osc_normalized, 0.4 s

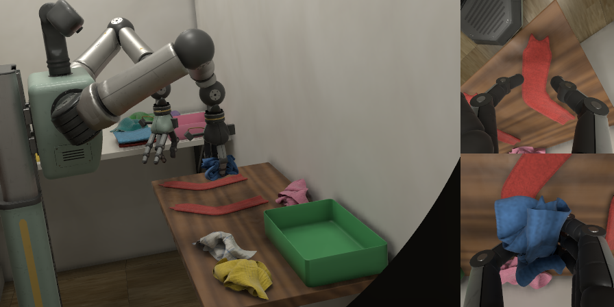R 467 -98 120, 0 -1 -100, 0 100 -1, 25, tips 0 -21 144, 23 18 147, 0 21 147, -23 19 146. L 367 190 108, 0 -1 -100, 72 69 0, 36, tips 0 28 145, 23 -102 129, 0 -26 147, -23 -103 129. Base. Camera -3 -1859 686, 27 92 -27, 95 -30 -9

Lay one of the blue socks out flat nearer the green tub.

[0.072, -0.247, 0.027, 0.002, -0.012, -0.013, 0.61, 0.000, 0.000, 0.000, 0.000, 0.000, 0.000, 0.000, 0.000, 0.000, 0.000, 0.000, 0.000, 0.000, 0.000, 0.000, 0.000, 0.000, 0.000, 0.43, 0.000, 0.000, 0.000, 0.000, 0.000, 0.000, 0.000, 0.000, 0.000, 0.000, 0.000, 0.000, 0.000, 0.000, 0.000]
